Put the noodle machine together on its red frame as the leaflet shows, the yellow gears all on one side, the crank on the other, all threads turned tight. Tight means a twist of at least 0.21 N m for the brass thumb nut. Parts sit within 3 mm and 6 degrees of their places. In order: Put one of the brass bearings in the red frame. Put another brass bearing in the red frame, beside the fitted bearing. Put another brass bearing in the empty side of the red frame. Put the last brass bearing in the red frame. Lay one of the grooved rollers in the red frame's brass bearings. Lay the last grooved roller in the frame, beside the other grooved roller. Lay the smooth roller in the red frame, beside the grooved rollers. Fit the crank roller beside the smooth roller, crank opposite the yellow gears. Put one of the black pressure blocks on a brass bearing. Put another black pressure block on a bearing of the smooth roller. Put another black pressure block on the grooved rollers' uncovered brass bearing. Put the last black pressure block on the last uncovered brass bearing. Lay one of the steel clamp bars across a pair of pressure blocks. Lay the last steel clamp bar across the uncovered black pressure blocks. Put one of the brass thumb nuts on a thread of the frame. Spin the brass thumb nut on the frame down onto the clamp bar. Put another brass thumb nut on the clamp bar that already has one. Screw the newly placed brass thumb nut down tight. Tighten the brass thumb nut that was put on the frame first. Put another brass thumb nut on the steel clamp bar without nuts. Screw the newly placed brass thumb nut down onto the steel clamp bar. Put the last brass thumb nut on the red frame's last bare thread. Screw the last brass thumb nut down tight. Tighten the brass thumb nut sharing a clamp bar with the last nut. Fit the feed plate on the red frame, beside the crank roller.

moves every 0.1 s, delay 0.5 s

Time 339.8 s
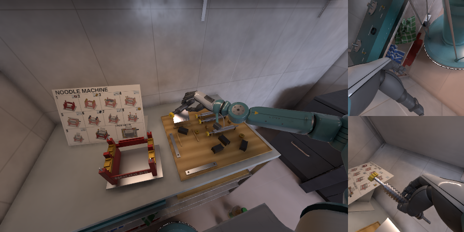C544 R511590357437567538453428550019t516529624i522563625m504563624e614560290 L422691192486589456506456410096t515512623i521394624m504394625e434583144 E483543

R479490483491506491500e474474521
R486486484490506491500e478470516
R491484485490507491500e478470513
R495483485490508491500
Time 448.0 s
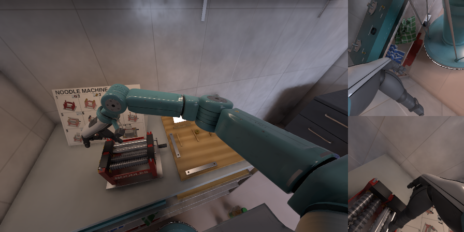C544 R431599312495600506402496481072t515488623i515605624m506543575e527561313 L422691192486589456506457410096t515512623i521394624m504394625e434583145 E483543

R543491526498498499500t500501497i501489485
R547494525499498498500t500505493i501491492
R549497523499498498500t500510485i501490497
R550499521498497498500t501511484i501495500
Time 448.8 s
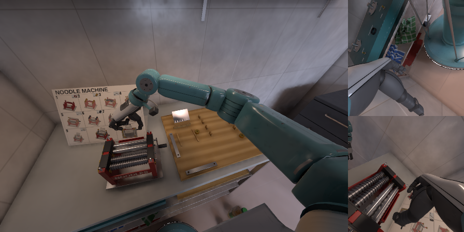C544 R455594326497600504403498477037t516507621i516574608m506544574e546559318 L422691192486589456506457410096t515512623i521394624m504394625e434583144 E483543

R541522507498498498500t500498500i499500500
R533534504t500502500
R526542503499499499500i500501500
R518545502t500501499i500498499
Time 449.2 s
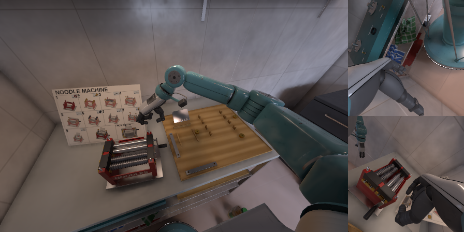C544 R477595334498600502404498474020t517521607i517568608m506544574e564561318 L422691192486589456506457410096t515512623i521394624m504394625e434583144 E483543

R512543502t500505498i501494498m500500498
R507537501t500501500i500499500m500499500
R504529500t500501501i499502501m500500501
R501518499i499504501
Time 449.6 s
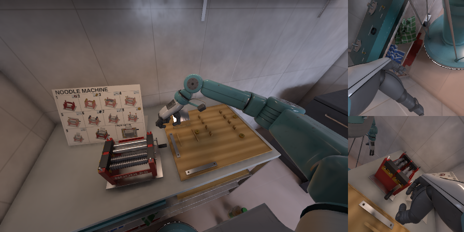C544 R494606336499600500404499472017t517524607i517567608m506544574e578564314 L422691192486589456506457410096t515512623i521394624m504394625e434583144 E483543

R500510500
R500505500
hold
R500500500
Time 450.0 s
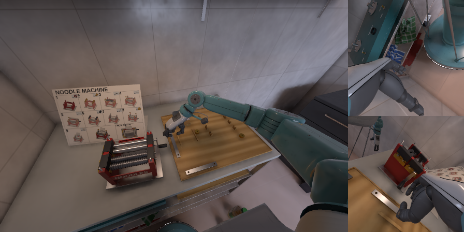C544 R499623337500600500404500471012t517527606i518565607m506543573e581572310 L422691192486589456506457410096t515512623i521394624m504394625e434583144 E483543

hold
hold
R501499495500500501500
R503499489500500502500e510498497
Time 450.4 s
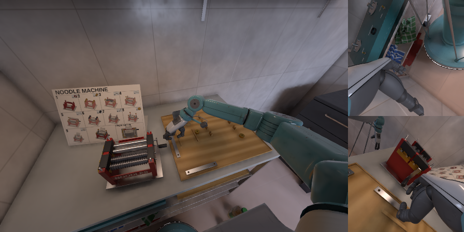C544 R499627337500600500404500471015t517526607i517568608m506544574e581574309 L422691192486589456506457410096t515512623i521394624m504394625e434583144 E483543

R506500481499500504500
R508501475498500505500
R508506474498500504500
R506512478499500503500
R504520486499500502500
R502524493
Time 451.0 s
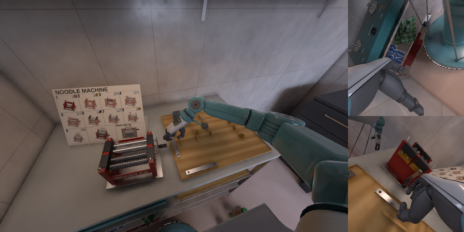C544 R499627335498600500404499471015t517526607i517568608m506544574e583574309 L422691192486589456506457410096t515512623i521394624m504394625e434583144 E483543

R501524497
R500520499
R500514500
R500508501
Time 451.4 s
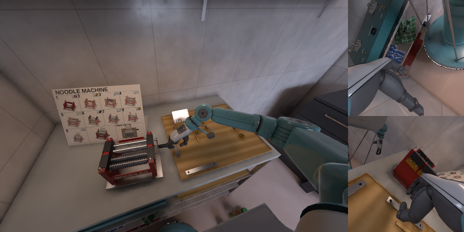C544 R502629326493600498405493471015t517526607i517568608m506544574e591576304 L422691192486589456506457410096t515512623i521394624m504394625e434583144 E483543

hold
hold
Rt501503500i500497500
R500500500t501505500i501495500
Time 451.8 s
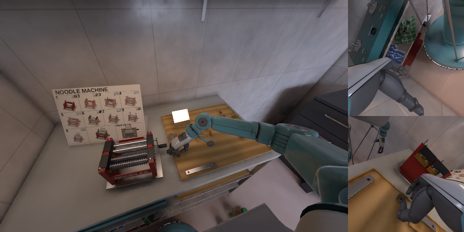C544 R503639322492600497405491471015t517526607i517568608m506544574e591580301 L422691192486589456506457410096t515512623i521394624m504394625e434583144 E483543

hold
Ri500495500
Ri500495500
Rt500498499i500500499
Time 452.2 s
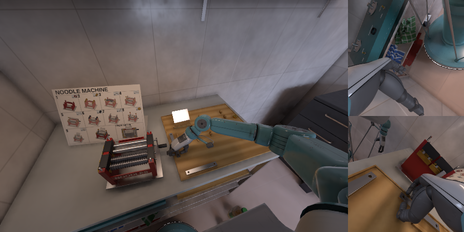C544 R503641323492600497405491471015t517526607i517568608m506544574e590581301 L422691192486589456506457410096t515512623i521394624m504394625e434583144 E483543

Rt500500498i500499498m500500498
Rt500503498i501496498m500500497
Rt500506498i501494498m500500497
R502500499500498500500m500500497
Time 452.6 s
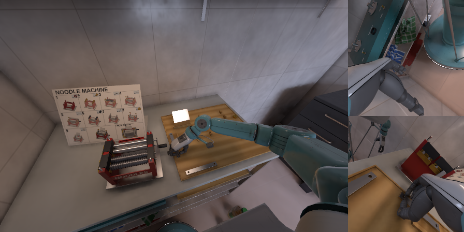C544 R503641323492600498405491471007t518531607i518562608m506544574e590581301 L422691192486589456506457410096t515512623i521394624m504394625e434583144 E483543

R505501497500496500500t501505498i501494498m500500497
R510501496500493500500i501493498m500500497
R515501494500490500500t500505498m500500497
R518501493500488500500i501493497m500500497
R519501492500486500500
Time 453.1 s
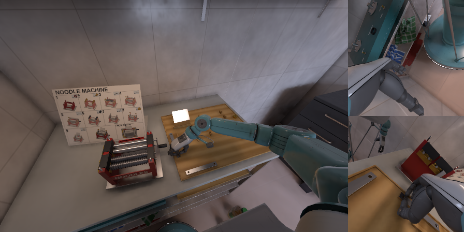C544 R503641323492600498405491471006t518531606i518561607m506544571e590581301 L422691192486589456506457410096t515512623i521394624m504394625e434583144 E483543

R519502492500486500500m500500497
R519502492500486500500
R518502492500487499500e504494501
R517502493500488499500m500501498
